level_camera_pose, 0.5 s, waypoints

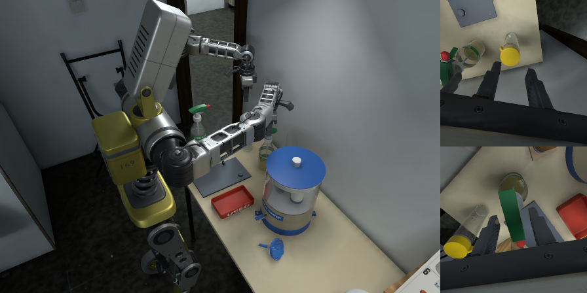R 202 909 1092, 2 100 0, 6 0 -100, 45. L 108 828 1234, 1 100 0, -2 0 100, 38. Base. Camera 1151, -1 68 73, 100 1 0
R550727523502600500506500400045 L527707558501600500498500600038 B500500500

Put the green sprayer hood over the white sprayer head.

R550712523502600500506500400045
